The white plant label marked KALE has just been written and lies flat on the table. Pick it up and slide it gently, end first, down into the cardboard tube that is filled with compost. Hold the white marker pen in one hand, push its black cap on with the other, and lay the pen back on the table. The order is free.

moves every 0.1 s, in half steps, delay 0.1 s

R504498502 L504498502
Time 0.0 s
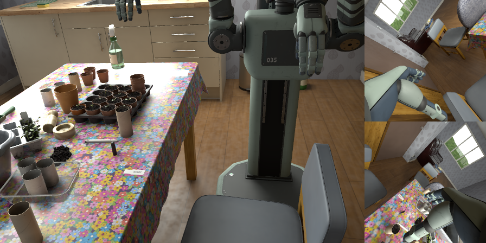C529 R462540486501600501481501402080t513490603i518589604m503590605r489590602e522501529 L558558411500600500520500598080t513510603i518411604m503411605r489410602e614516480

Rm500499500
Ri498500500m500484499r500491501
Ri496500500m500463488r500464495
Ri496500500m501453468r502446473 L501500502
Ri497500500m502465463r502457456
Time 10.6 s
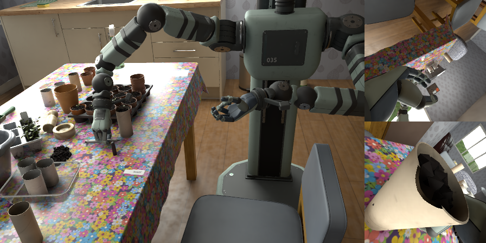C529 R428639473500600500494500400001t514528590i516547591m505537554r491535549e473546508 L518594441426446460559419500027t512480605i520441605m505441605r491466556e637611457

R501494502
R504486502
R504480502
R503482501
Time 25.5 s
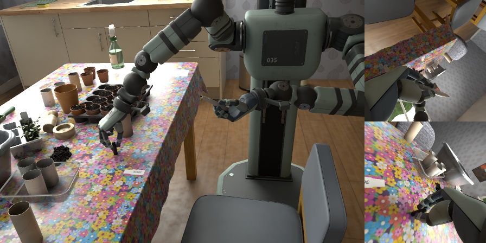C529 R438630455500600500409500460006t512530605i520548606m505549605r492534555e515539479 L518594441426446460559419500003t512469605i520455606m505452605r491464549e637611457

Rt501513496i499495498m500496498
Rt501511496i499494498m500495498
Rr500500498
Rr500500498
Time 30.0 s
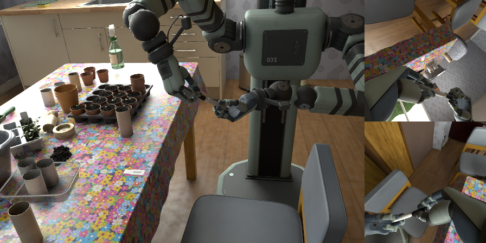C529 R503581432562568539492555417003t513532604i520547605m505549604r492537547e497522501 L518594441426446460559419500003t512469605i520455606m505452605r491464549e637610457

R516506511498498504500
R519504511496498509500
R521504510495498510500
R522504512495498510500
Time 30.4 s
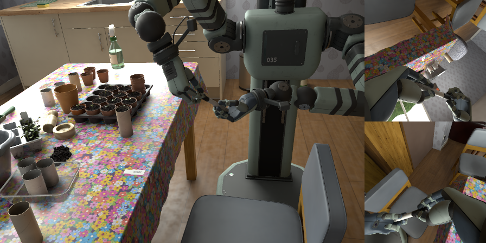C529 R506582434559571538490553416003t513532604i520546605m505549604r492537547e504518502 L519595441426446460559419499003t512469605i520455606m505452605r491464549e638611457

R520508513495498510500
R519508511495498510500
R518508513498498508500
R516510511499498506500
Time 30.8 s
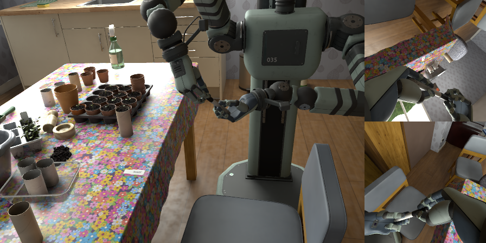C529 R509584436553577536488548413002t513532604i520546605m504549604r492537547e512514502 L519595441426446460559419500002t512469605i520455606m505452606r491464549e638611457

R514512510
R512512511
R510508508
hold
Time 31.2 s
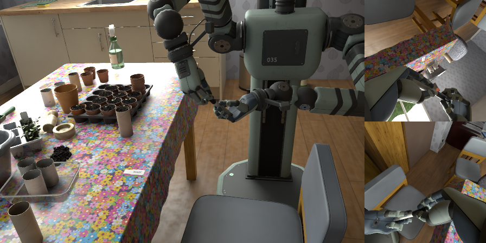C529 R511586437551578535487548413002t513533604i520545605m504550605r492537547e515513502 L519595441426446460559419500002t512469605i520455606m505452606r491464549e638611457

hold
Rt500510496i499499499m500493497
Rt499494502i502516502m501503500r500498504
Rt499467502i501540499m501526501r499500526
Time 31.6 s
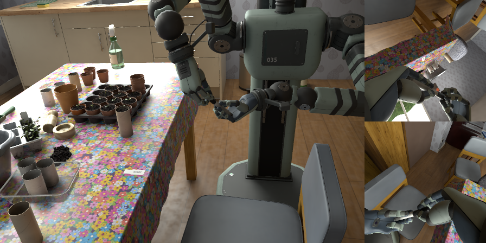C529 R511586437551578535487548413003t513533604i520546605m504550605r492537547e515513502 L519595441426446460559419500002t512469605i520455606m505452606r491464549e638611457

Rt498449494i500555489m500545495r498529548
Rt499449486i498547484m498553486r497567539
Rt500465483i497527486r499573515
Rt501482487i497511492
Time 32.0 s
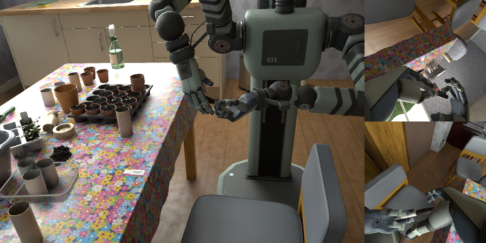C529 R511586437552578536487548413080t511481598i520603595m504599598r489577599e515513502 L518594441426446460559420500002t512469605i520455606m505452606r491464549e637610457

Ri498504497m500506496
Rt501496497r500507495
R503500501498504504500
R502502499496510509500t500499500 Lt501492498
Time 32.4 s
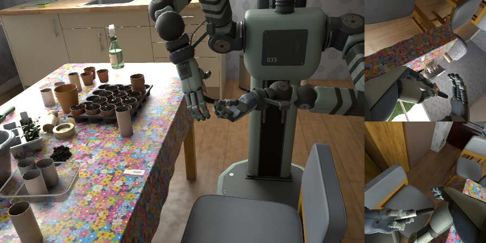C529 R511586437551578535487548413080t513469589i517610590m504610591r489610588e516513502 L518594441426446460559419500002t512469605i520455606m505452606r491464549e637610457

R503504498497516514500
R503506498497522518500
R502506496497526521500e566496496
R501508494495526522500
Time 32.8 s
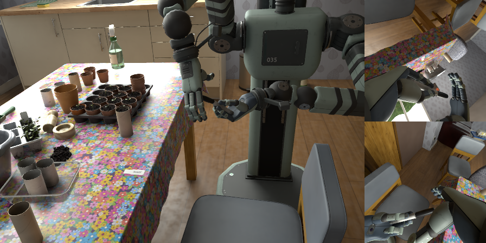C529 R511588436546584527470544415080t512469589i517610590m504610591r489611587e528510503 L518594441426446460559419500003t513469605i520455606m505452606r491464549e637611457

R501510494495526522500
R504508495495528522500
R506512498494526520500
R512518504496520517500e545504504
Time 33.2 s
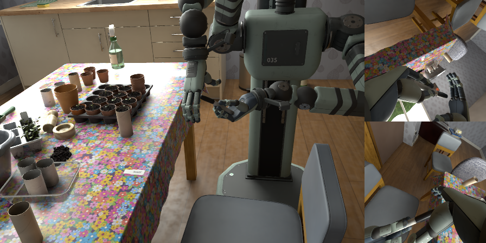C529 R511591434536592515446534423080t512469589i517610590m504610591r489611587e543511503 L519594441426446460559420500003t513469605i520455606m505452606r491464549e637611457

R514522507498514511500e528502506
R514520510499506506500e513500506
R512516511499502503500e504498502
R509512511e498498504
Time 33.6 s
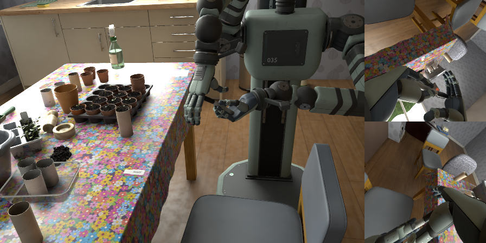C529 R513595435530595511438529427080t512469589i517610590m504610591r489611587e547511505 L519594441426446460559420500003t513469605i520455606m505452606r491464549e637611457

R510510508e494498502
R507508507e491498501
R506508506e490498499
R507510507e490498499 Lt499492497
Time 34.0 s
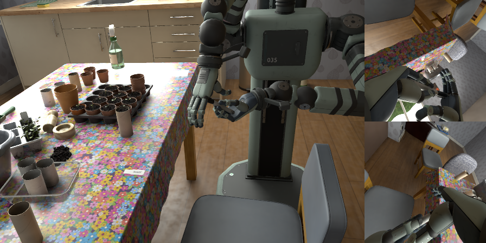C529 R515598437530595511437528427080t512469589i517610590m504610591r489611587e546510506 L519594441426446460559420500003t513469605i520455606m505452605r491464549e637611457

R504506507
hold
hold
Rr500500501
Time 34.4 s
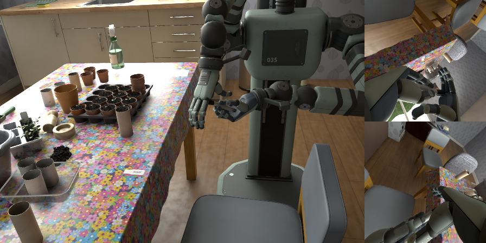C529 R516599438530595511437528427080t512469589i517610590m504610591r489611587e545509506 L519594441426446460559419500003t512469605i520455606m505452605r491464549e637611457

Rm500501500
R497496499m500501500
R490490495m499501499r500499500e482498497
R483484492501498494500e463496498
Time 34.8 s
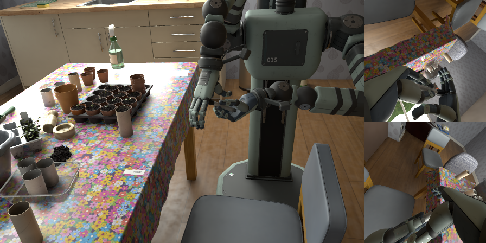C529 R515598437530595511437528427080t512469589i517610590m504611591r489611588e544509506 L519594441426446460559420500003t512469605i520455606m505452605r491464549e637611457

R479478490502492489500e447498496
R480478494504486481500e433500495
R485480498507482474500m501499501
R488482500508482471500
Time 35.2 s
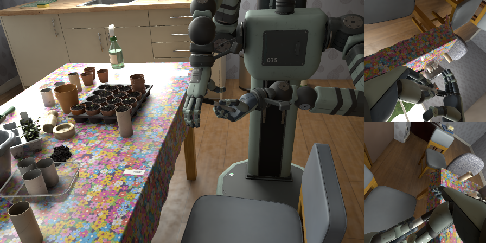C529 R511594435539590516447537424080t512469589i517610590m503611590r489611588e530509506 L519594441426446460559420500003t512469605i520455606m505452605r491464549e637611457

R488484500507480470500
R490484499507480470500
R491484501507480470500
R491484501507480470500
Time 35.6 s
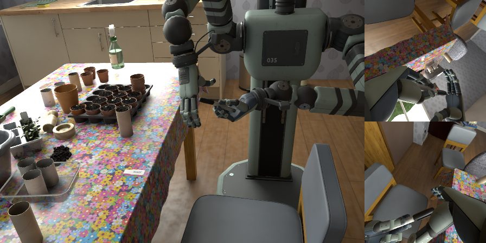C529 R510591435554580527466550420080t512469589i517610590m504610591r489611588e516512505 L518594441426446460559419500003t512469605i520455606m505452605r491464549e637611457

R493484500506482472500
R493486500507484474500
R496486500507484477500
R497490502504490483500
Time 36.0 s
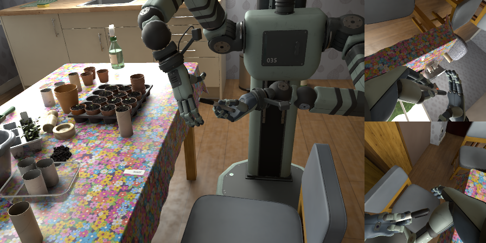C529 R507587435566563541492560420080t512469589i517610590m504610591r489611588e495523503 L518594441426446460559419500003t512469605i520455606m505452605r491464549e637611457

R499496503500496493500
R504498502
hold
hold
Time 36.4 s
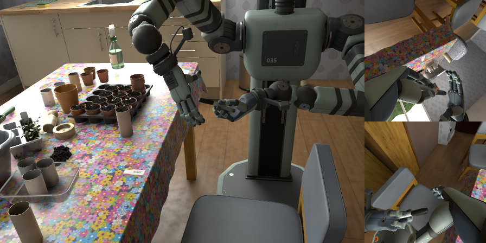C529 R507586435568560543498560420080t512469589i517610590m504610591r489611588e493524503 L518594441426446460559420500003t512469605i520455606m505452605r491464549e637611457

R501500502512510507500 Lt501492498
R501502502524520511500
R504500502527524513500
R504502502529524515500
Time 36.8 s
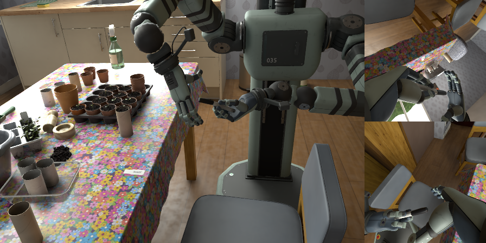C529 R507587435569558544487569429080t512469589i517610590m504610591r489611588e496523502 L518594441426446460559419500003t513469605i520455606m505452605r491464549e637611457

R504502502527524516500
R503502501523520514500
R503498501514510507500
R502498503
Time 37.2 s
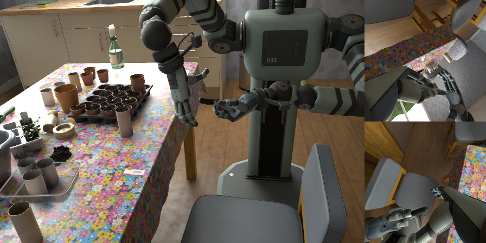C529 R507587435570557544469579446080t512469589i517610590m504610591r489611588e501522499 L519594441426446460559420500003t513469605i520455606m505452605r491464549e637611457

hold
hold
hold
Rt500502502i501498503m500499501r500499501
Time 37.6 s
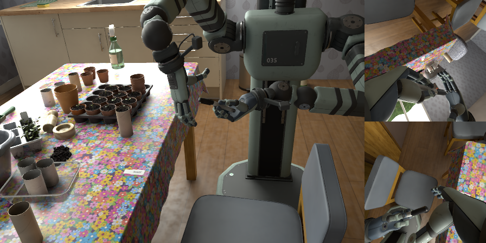C529 R507587436570557544469579447080t512469589i517610590m504610591r489611588e501522499 L518594441426446460559419500003t513469605i520455606m505452605r491464549e637611457

Rt500507507i501492508m500494505r500484507
Rt501513511i502487510m501489509r500443503
Rt501517511i502482511m502487510r501430480
Rt501514508i501488507m501486509r502445460
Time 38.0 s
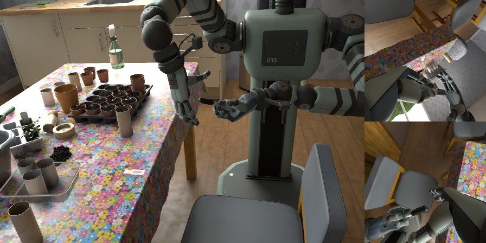C529 R507587436570557544469579447080t513478598i519600599m504603598r489572596e501522499 L518594441426446460559419500003t513469605i520455606m505452605r491464549e637611457

Rt500509503r502477465
Rt499504502i500496502m500493503
hold
Rt500507502i500497501m500497501r500500498
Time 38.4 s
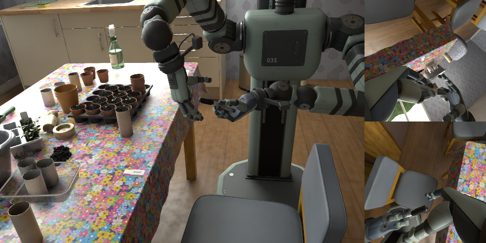C529 R507587436570557544469579447080t513489603i520590604m505591605r491534557e501522499 L518594441426446460559419500003t513469605i520455606m505452605r491464549e637611457

Rt500511501i500495501m500494500r500500499
Rt500513501i500492501m500491500
Rt500512500i500491500m500490500
Rt500511500i500490500m500489500
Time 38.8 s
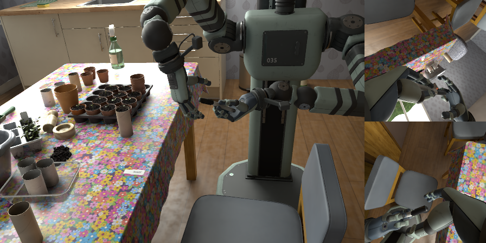C529 R507587436570557544469579447068t513501605i520582605m505583605r491534555e501522499 L518594441426446460559419500003t513469605i520455606m505452605r491464549e637611457

Rt500511500i500490500m500489500
Rt500511500i500489500m500489500
Rt500512500i500489500m500489500
Rt500510500i500489500m500489500
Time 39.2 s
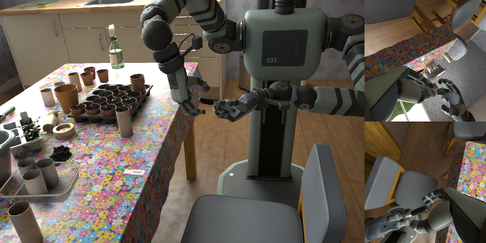C529 R507587436570557544469579447042t513514605i520569605m505569605r491534555e501522499 L518594441426446460559419500003t513469605i520455606m505452605r491464549e637611457

Rt500503500i500489500m500489500
Rt500503500i500495500m500495500
Rt500502500i500495500m500495500
Rt500504499i500498499m500498499
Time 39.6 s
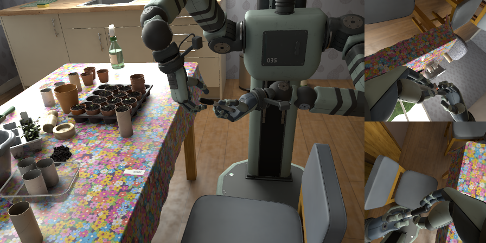C529 R507587436570557544469579447025t513521605i520558605m505559605r491534555e501522499 L518594441426446460559419500003t513469605i520455606m505452605r491464549e637611457

Rt500501500i500499500m500498500
Rt500502500i500499500m500499500
Rt501507498i500496499m500496499r500500499
Rt500501500i501500500m500499500r501500500
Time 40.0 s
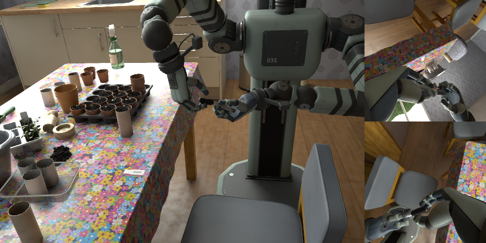C529 R507587436570557544469579447020t513524604i520556605m505556605r491534555e501522499 L518594441426446460559419500003t513469605i520455606m505452605r491464549e637611457

Rt500498500i500500501r500500501
Ri500501501r500500501
hold
hold
